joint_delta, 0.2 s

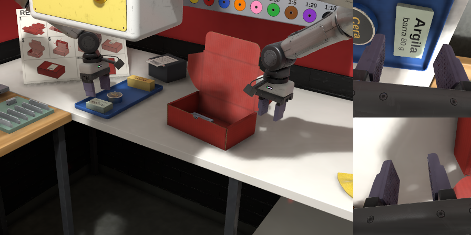R joints 76 51 -124 112 61 -53 83, 383 -271 135, 0 1 -100, 16 99 1, 40. L joints 44 65 -96 109 55 -48 145, 320 335 76, 0 -14 -99, -100 0 0, 65. Torso joints 572. Camera -758 -671 701, 76 48 -45, 54 -84 3

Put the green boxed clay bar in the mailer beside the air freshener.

L493469480448496532496495
